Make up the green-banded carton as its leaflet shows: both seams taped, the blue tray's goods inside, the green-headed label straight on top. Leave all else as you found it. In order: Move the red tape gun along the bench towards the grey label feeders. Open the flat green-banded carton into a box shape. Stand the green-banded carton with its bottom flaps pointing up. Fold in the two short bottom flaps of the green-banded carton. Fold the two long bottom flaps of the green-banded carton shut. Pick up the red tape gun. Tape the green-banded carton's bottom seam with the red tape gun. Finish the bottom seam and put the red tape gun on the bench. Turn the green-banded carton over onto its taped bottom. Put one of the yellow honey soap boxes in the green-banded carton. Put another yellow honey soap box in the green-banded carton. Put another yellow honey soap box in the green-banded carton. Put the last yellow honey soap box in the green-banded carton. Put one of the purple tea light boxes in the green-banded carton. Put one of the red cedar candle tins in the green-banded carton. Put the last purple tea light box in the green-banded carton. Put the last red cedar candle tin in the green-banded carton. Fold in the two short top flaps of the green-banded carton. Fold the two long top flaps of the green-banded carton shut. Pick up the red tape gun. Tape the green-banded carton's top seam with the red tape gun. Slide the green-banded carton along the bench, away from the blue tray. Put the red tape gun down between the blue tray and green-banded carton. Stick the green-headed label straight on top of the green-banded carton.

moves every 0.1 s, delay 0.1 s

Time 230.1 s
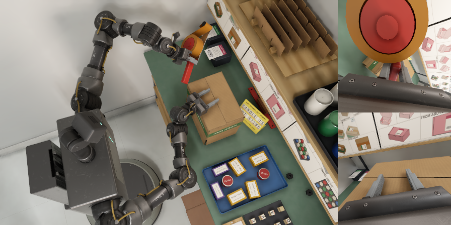C567 R550824415580519556557500418060e508825311 L529798443572569502563436457022e432758474

L540468449490492489500e542478479
L541469448489492489500e544478475
L541471448489492489500
L541472447489492489500
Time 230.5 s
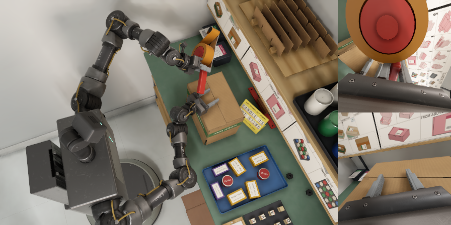C567 R550824415580519556557500418060e508825311 L543786423581559501557422474022e448750465

L541474446488492490500
L541476446487492490500
L541478446487491489500
L541480445486491489500e544489453
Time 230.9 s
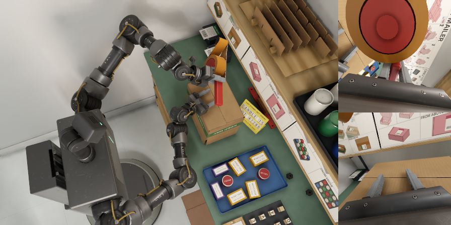C567 R550824415580519556557500418060e508825311 L557776402588548501548413495022e465745450

L541483444486491489500e542491449
L540486445485490489500e542500448
L539490444484490488500e542508445
L537494444482489487500e539511443
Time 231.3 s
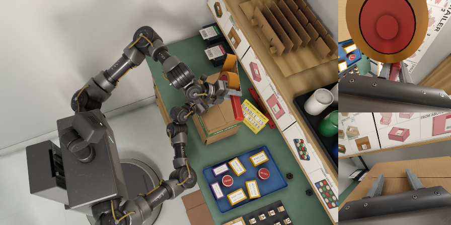C567 R550824415580519556557500418060e508825311 L571769380593536504535408519022e480745430

L536500444481489487500e535514440
L533507444480488486500e533519437
L528516446479487485500e529527438
L521526450477487484500e527536441
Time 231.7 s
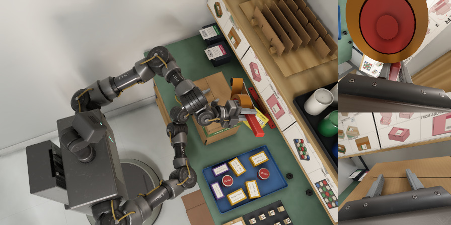C567 R550824415580519556557500418060e508825311 L583769357597522510515413547022e492752406

L513537457477487484500e522544447
L504547465477487484500e518552455
L495555474478487485500e512555463
L487561483479488485500
